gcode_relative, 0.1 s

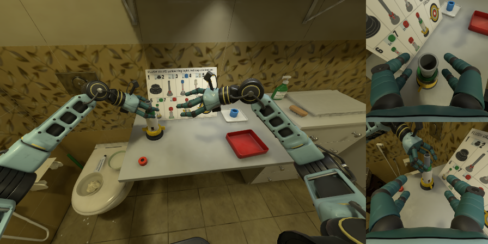R 530 -110 1060, 48 78 -41, 85 -52 0, 74, tips 19 -46 131, 19 45 131, -19 46 131, -19 -46 131. L 628 40 989, 33 -70 -64, -91 -43 0, 64, tips 19 40 131, 19 -40 131, -19 -40 131, -19 40 131. Base. Head -11 41. Camera 137 -18 1322, 73 -15 -66, -20 -98 0

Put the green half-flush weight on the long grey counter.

T1 G91 G1 X0.0 Y0.0 Z0.0 A0.0 B0.0 C0.0 S74.5
T2 G91 G1 X0.0 Y0.0 Z0.0 A0.1 B0.1 C-0.1 S63.8
